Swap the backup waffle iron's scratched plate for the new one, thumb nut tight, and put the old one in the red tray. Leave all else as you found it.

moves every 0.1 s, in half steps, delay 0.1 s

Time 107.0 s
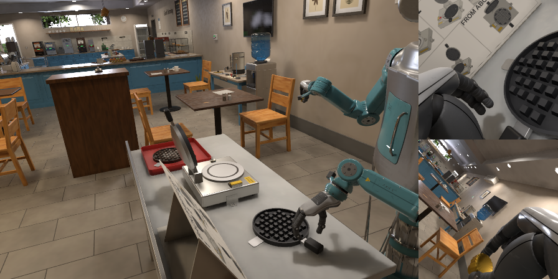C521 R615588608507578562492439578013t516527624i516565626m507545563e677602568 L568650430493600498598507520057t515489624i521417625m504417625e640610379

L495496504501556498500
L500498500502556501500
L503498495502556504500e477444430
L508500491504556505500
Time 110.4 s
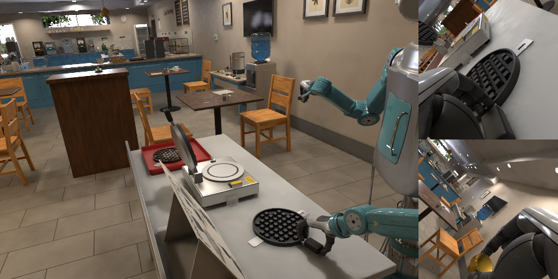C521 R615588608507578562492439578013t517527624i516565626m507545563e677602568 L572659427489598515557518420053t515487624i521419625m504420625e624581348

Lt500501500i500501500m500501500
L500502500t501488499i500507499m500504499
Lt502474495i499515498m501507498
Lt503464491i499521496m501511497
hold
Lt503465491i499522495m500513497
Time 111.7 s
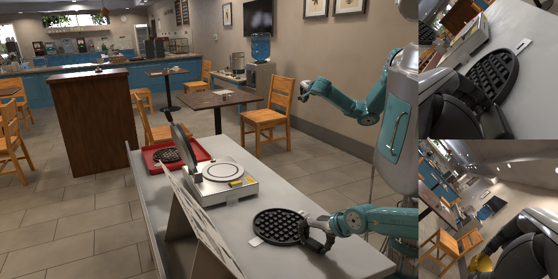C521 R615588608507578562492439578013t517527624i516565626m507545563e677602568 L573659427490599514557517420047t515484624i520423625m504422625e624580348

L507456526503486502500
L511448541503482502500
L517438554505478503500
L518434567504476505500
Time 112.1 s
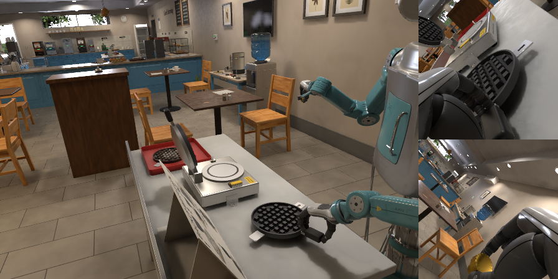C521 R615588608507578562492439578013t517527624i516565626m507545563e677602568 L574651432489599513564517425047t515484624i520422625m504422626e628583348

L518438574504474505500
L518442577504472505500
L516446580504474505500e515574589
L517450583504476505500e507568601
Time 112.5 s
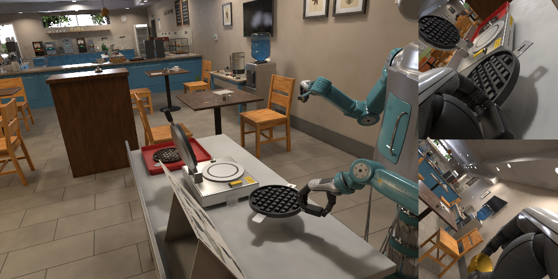C521 R615588608507578562492439578013t517527624i516565626m507545563e677602568 L578638447486598511577518439047t515484624i520422625m504422626e634598360

L515454586504478505500e507562613
L514458588502478504500e504552620
Rt500516496 L511462591502480504500
L509466592502482504500
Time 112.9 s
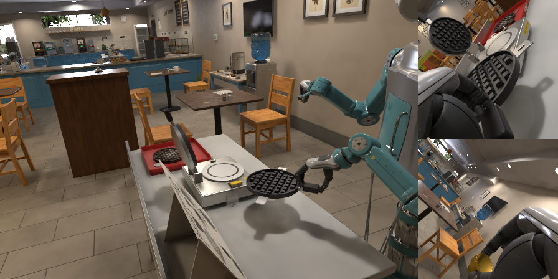C521 R615588608507578562492439578013t517527624i516565626m507545563e677602568 L581629465483598509587519454047t515484624i520422625m504422626e634611385

L507470594502484504500
L507476591502486504500
L506480578502490504500
L507484562501492506500e495492562
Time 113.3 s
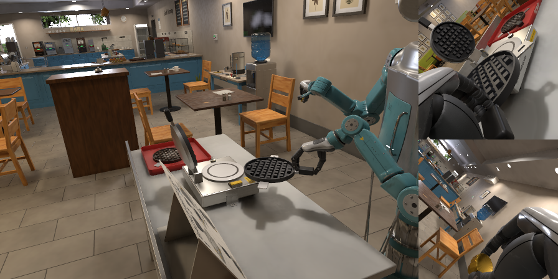C521 R615588608507578562492438578013t516527624i516565626m507545563e677602568 L582623485483598507592519465047t515484624i520422625m504422626e634614411

L508486542501494506500e492492538
L508488524502496504500e490494519
L505492511504498505500e494498506
L502494504e498500499
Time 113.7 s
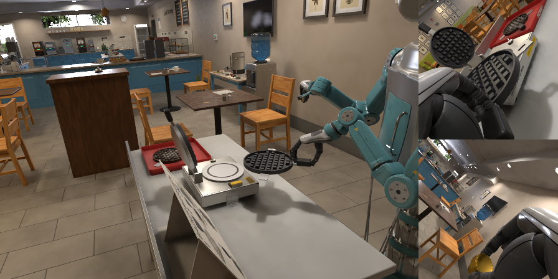C521 R615588608507578562492439578013t516527624i516565626m507545563e677602568 L584621495482598506593519470047t515484624i520422625m504422626e632612422

L502496501e499500497
hold
L500498500501500506500
B501496504
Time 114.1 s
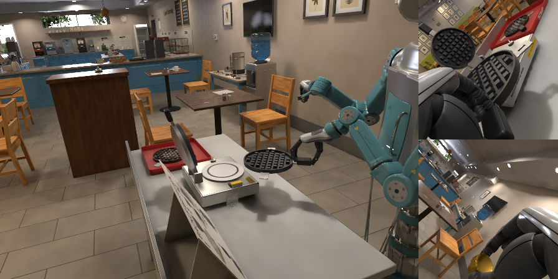C521 R615588608507578562492439578013t516527624i516565626m507545563e677602568 L584620495481598506593520470047t515484624i520422625m504422626e632612422

B502488513
B504479522
B506471531
B508463539
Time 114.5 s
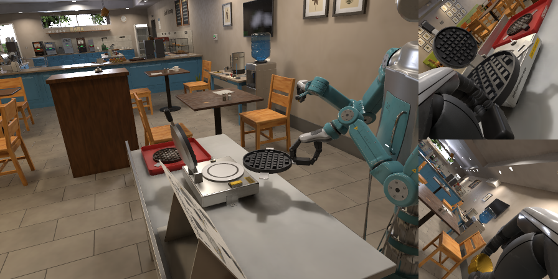C521 R610588610505578562489438578013t516527624i516565626m507545563e673602573 L583620497480598506594521474047t515484624i520422625m504422626e633612425

B509457546
B511451552
B512445558
B514440564
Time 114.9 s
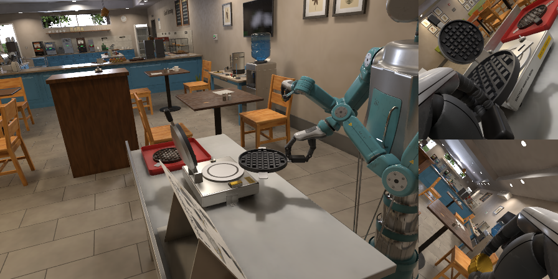C521 R591588619496578562479438576013t516527624i516565626m507545563e658602591 L579620503479598503597521487047t515484624i520422625m504422626e639612439

B515437567
B516435569
B516434571
B516434572
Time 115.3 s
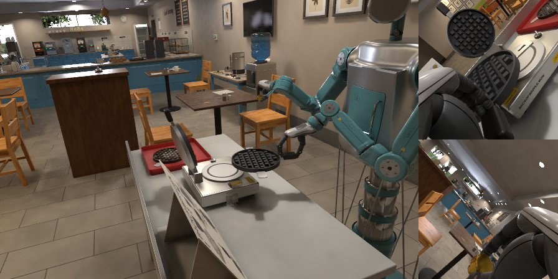C521 R560588627484578560464438570013t516527624i516565626m507545563e632602613 L572620511479598499598521507047t515484624i520422625m504422626e644612460

B516434571
L500496500502500504500t502466491i500523495 B516436569
B515439565
L501498498 B514443561
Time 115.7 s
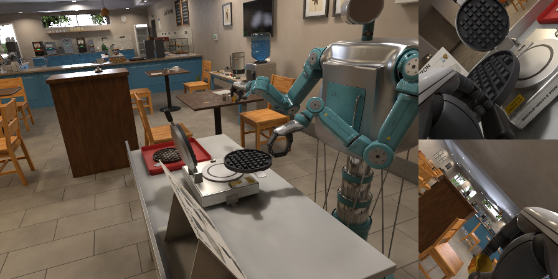C521 R526588628471578555449439560013t516527624i516565626m507545563e599602630 L563620518480598495594521528047t515484624i521422625m504422626e644613484

B512448556
B510454550
B508460542
B507467535
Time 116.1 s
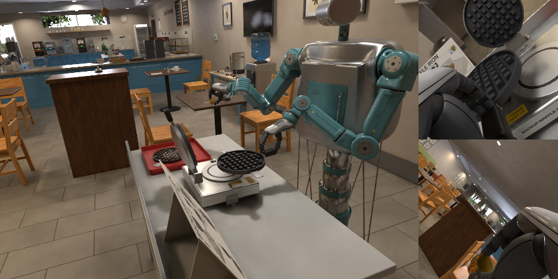C521 R498588624462578549439439551013t516527624i516565626m507545563e570602638 L555620522481598492587520544047t514484624i521423626m504422626e641613502

B505475527
B503483518
B501492509
hold
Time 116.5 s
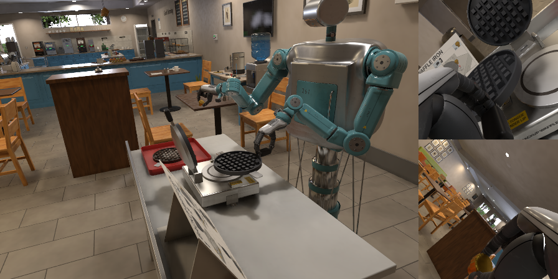C521 R485588620458578546435439545013t516527624i516565626m507545563e556602640 L550621523482598490583520551047t514484624i521423626m504422626e638613511

L501496498495500504500
L501496498
Lt505466491m500514496
hold
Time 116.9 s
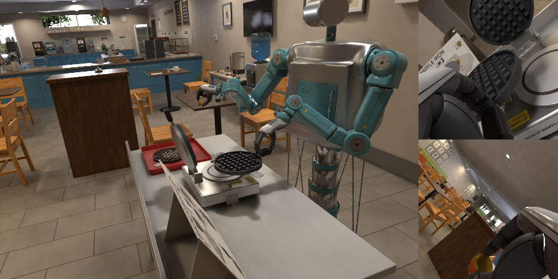C521 R485588619457578545435438545013t516527624i516565626m507545563e556602640 L551620523482598489583521551047t514484624i521423626m504422626e638613511

hold
L499496502
L487494516499504504500e483494493
L473492533500508507500e466488482
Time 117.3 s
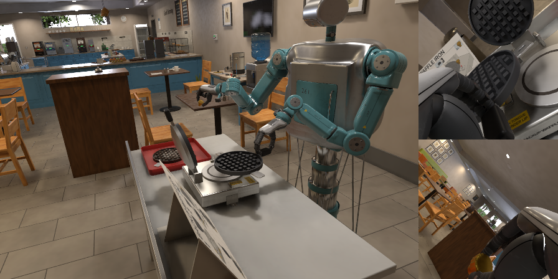C521 R485588619457578545435439545013t516527624i516565626m507545563e556602640 L551620523482598489583521552047t515484624i521423626m503422626e638613512

L465494556501514510500e454480475
L465498575502518508500e448474473
L471502584504518508500e445470478
L478504584506516506500e447470486
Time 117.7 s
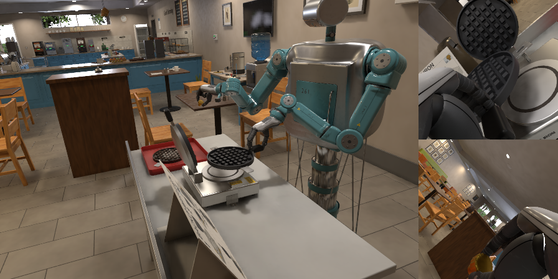C521 R485588619457578545435438545013t516527624i516565626m507545563e555602640 L544620534478597492587523544047t516484624i521423626m503422626e629609507

L486508572506512506500e457474496
L491512557505508503500t501466490i500523494m501513496e470482502
L496514536e482488502
L498512521e488492499
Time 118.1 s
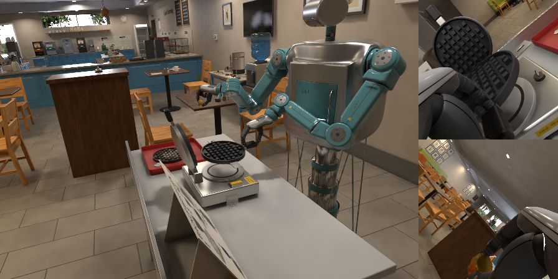C521 R485588620457578545435438545013t516527624i516565626m507545563e555602640 L540623550477597499590522537047t516484624i521423626m503422626e619603506

L499506509e495496497
L501500503499500504500
hold
hold
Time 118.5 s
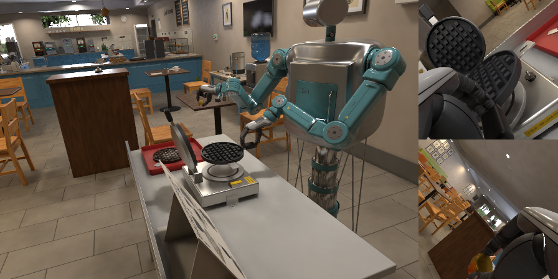C521 R485588620457578545435439545013t516527624i516565626m507545563e556602641 L540625553477597500590522537047t514484624i522423626m504422626e618602506

L501512496499500504500e499496487
L498528492e493492474
L496542488499502504500e492488466
Rt502516496 L497548486e498492470
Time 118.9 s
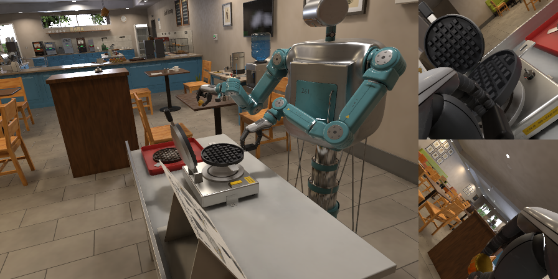C521 R485588620457578545435439545013t516527624i516565626m507545563e556602641 L539628552476597500590522537047t514484624i522423626m504422626e617601504

L500540486e506498480
L502524487
L502510489t504466491
L502506494
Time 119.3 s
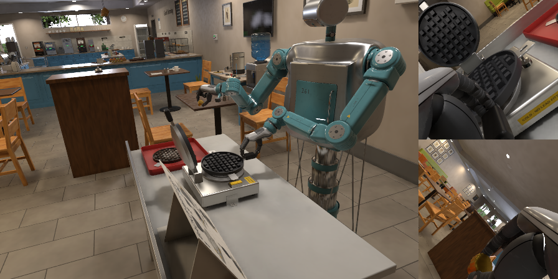C521 R485588620457578545435439545013t517527624i516565626m507545563e556602641 L539637549476597500590522537047t514484624i522423626m504422626e617600499

hold
L501498498
hold
hold
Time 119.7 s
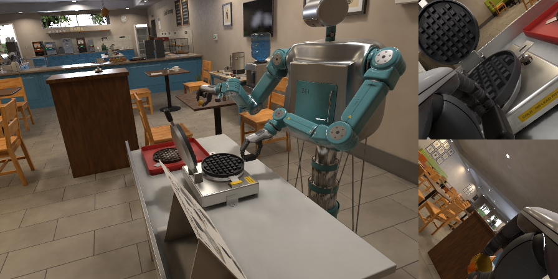C521 R485588620457578545435439545013t517527624i516565626m507545563e556602641 L539638548476597500590522537047t515484624i522423626m504422626e618601498

L501498498499502504500
L502498497
L502498494498502503500
L503498492
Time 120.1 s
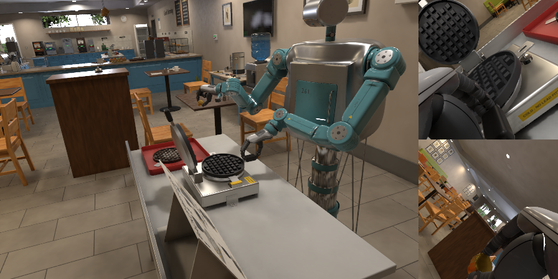C521 R485588620457578545435439545013t517527624i516565626m507545563e556602641 L540638548476597501591522536047t515484624i522423626m504422626e619601498

L504498491
L505496489
L505496489
L502498489
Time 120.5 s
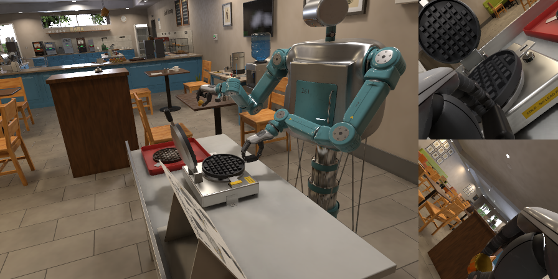C521 R485588620457578545435439545013t517527624i516565626m507545563e556602641 L540638545476597501591522535047t515484624i522423626m504422626e619601496

L501498491498500503500
L501500496
L498500499496500502500
L496502502494500501500
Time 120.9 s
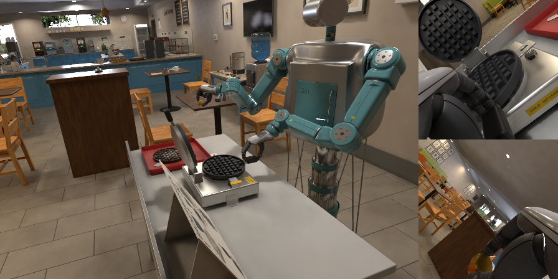C521 R485588619457578545435439545013t517527624i516565626m507545563e556602641 L540638544476597500591522535047t514484624i522423626m504422626e620601494

L493502503493498503500
L493502503
L494502501496500502500
L496502499
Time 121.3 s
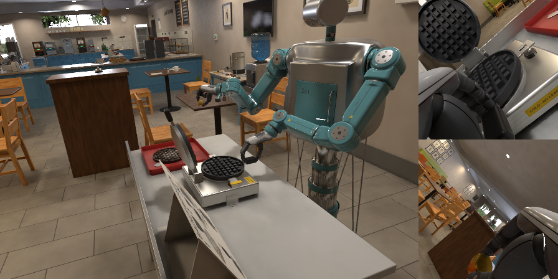C521 R485588620457578545435439545013t517527624i516565626m507545563e556602641 L539640544477597497591523535047t515484624i522423626m504422626e619601496

L497502501494500501500
L501502503492500502500
L501504503492500502500
L502504501494500501500
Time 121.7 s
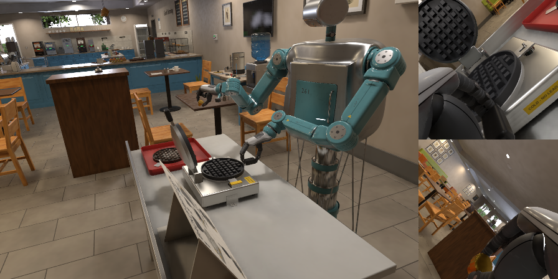C521 R485588620457578545435439545013t517527624i516565626m507545563e556602641 L539641544479597493592522534047t515484624i522423626m504422626e618600498

L501502498496500502500
hold
hold
L500496500
hold
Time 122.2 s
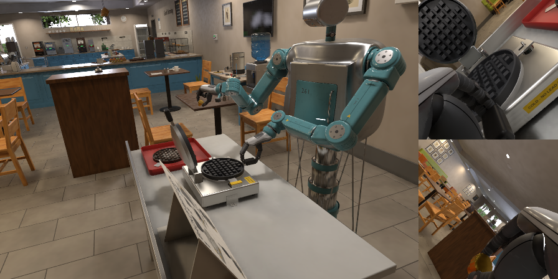C521 R485588620457578545435439545013t517527624i516565626m507545563e556602641 L539641544479597491592523533047t515484624i522423626m504422626e617600499

hold
L500498500499500504500
L500496500
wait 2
Rt500516496
R501500496501498498500 L500500500500500500500t503475495i499516496m500509497
R503506481505488489500e508512481 L500504500t501493499i500505499m500503499
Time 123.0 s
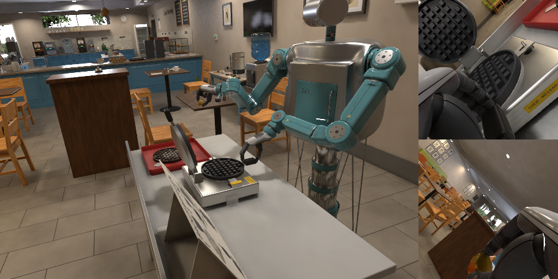C521 R485588620457578545435439545013t517527624i516565626m507545563e556602641 L539641544479597492592522533047t515484624i522423626m504422626e617600498

R505512460511474476500e517524461 Lt500501500i500499500m500499500
R507516440518460466500e517528446 Lt500501500i500499500m500499500
R508518426522450459500e515526438 L501496498t500502500i500498500m500498500
R509516422524444461500e514522435 L501472498t500502500i500498500m500498500
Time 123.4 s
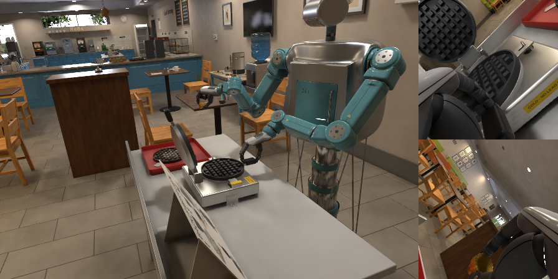C521 R486590612462581545420447528013t516527624i516565626m507545563e558605633 L539641544480598492592522533051t515487624i522421626m504421626e617600499

R510512420526440464500e503512449 L504446493499502502500t500505500i500495500m500494500
R510510420528438468500 L517434471498504506500t500504500i500497500m500496500
R509510422530438472500 L531436442496508509500t500502500i499498500m500499500
R510508423530438477500 L545454417496510514500t500499500e552488403
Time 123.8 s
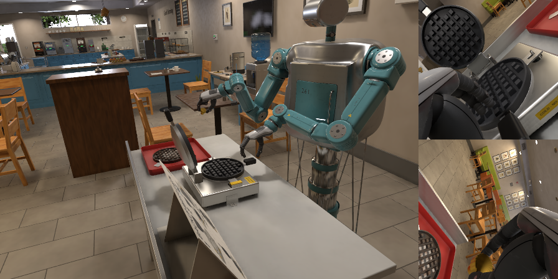C521 R488594595465582545406470481013t516527624i516565626m507545563e558608623 L540631542477597492592524532059t515490624i522417626m504416626e617599494

R514508425530436479500 L552474403496512517500e575484391
R513506427531434482500 L556486398498512518500e593480389
R513508430530434484500 L556486398498512518500e603470395
R513508430532434485500e461474501 L556484398497512519500e611458405
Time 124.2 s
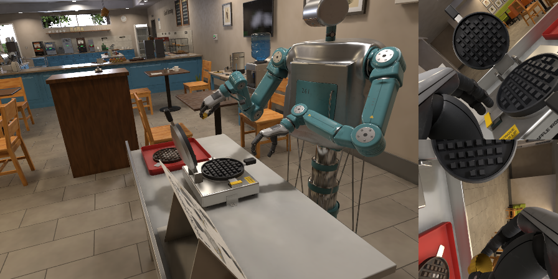C521 R491595578455577545424494435013t516527624i516565626m507545563e552605622 L550624522465593492590536523058t515490624i521417625m504417626e632596472

R515510433530434487500e461472501 L556484398495512518500e617446417
R516512436529434488500 L556486398496512517500e623438430
R516514439528434490500 L552486400498512518500e619432447
R516516443528432490500 L546488416497510515500e601438466
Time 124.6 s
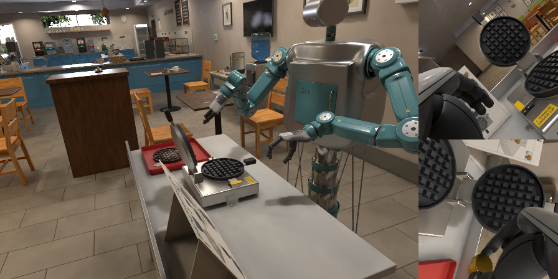C521 R493597563442572537464518409013t516527624i516565626m507545563e544599621 L562620501452588493586548514058t515490624i521417625m504417626e657585454

R518518447528432490500 L538492436498508511500e577450482
R519524453529432488500 L523494455499506509500e550466490
R518528459528432487500 L514498471
R518530466526434486500 L507498486499500502500
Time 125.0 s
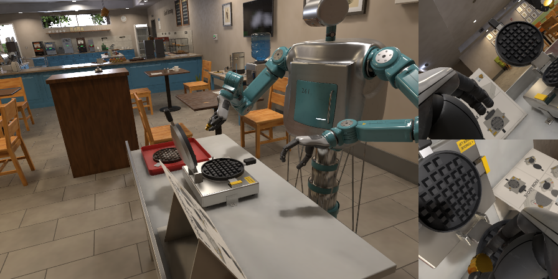C521 R497601551432570521513540409013t516527624i516565626m507545563e538595618 L570618486444583495582556508058t515490624i521417625m504417626e675574449

R518532473525434483500 L502498494499500502500
R517536485526434479500
R515540496527436474500
R512544508525438469500e479474491
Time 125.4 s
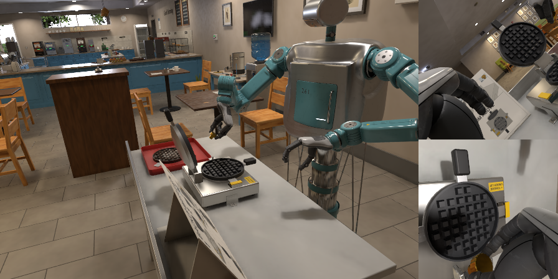C521 R501608545435576502558551437013t516527624i516565626m507545563e534590616 L571618484443582495582557507058t515490624i521417625m504417626e677572449

R506546523523442462500e468458501
R497544544521448454500e462446511
R488538562518456447500t502516496e464444507
R474528572513470444500e471448497
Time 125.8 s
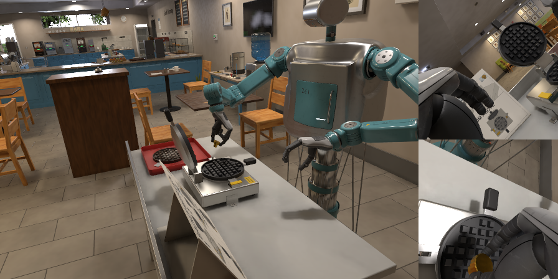C521 R503619549460591493590538478013t516527624i516565626m507545563e527582616 L571618484443582495582557507058t515490624i521417625m504417626e677572449

R462522576509482443500e473450482
R466526552507484457500e480458458
R477538509509480479500e490472431
R488542485508480496500e501486429 L500500500
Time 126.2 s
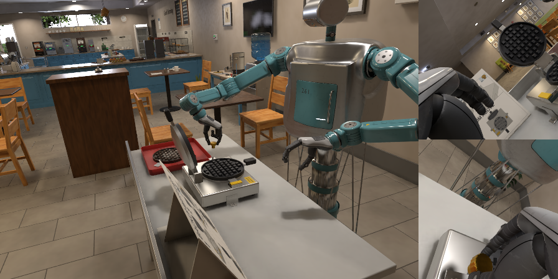C521 R498625563498600497600501497013t516527625i516565626m507545563e522571612 L570618484443582495582557507058t515490624i521417625m504417626e676572449

R496538488
R499526497
R499514502501500503500
hold
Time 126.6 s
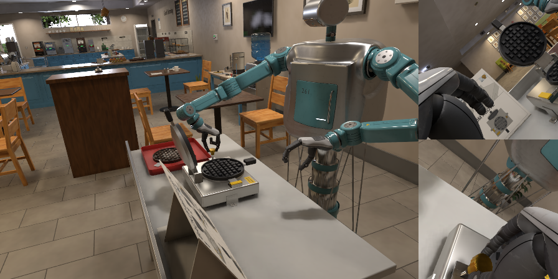C521 R497633561501600500600499506013t516527625i516565626m507545563e522570601 L570618484443582495582557507058t515490624i521417625m504417626e676573449

R500500500
hold
hold
hold
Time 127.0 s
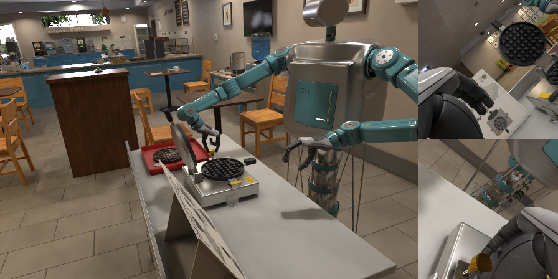C521 R497633561500600500600500506013t516527625i516565626m507545563e522570602 L570618484443582495582557507058t515490624i521417625m504417626e676573449

hold
hold
L499500502
hold
L500500500
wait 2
R497504501
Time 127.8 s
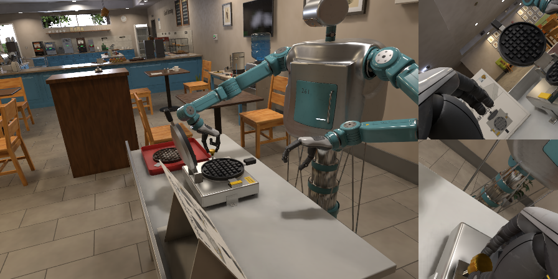C521 R497633561500600500600500506013t516527625i516565626m507545563e522571602 L570618484443582495582557507058t515490624i521417625m504417626e676573449

R497508501
R500510500
R501510498
R501508498
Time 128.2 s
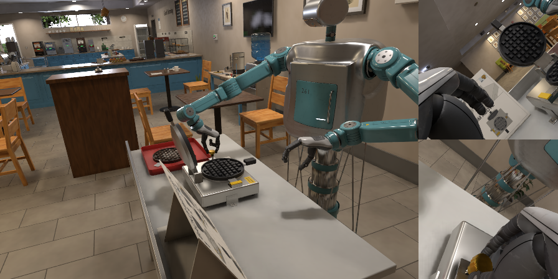C521 R496635562500600500600500506013t516527625i516565626m507545563e523571601 L570618484443582495582557507058t515490624i521417625m504417626e676573449

R500506500
R500508500
R500508500
hold
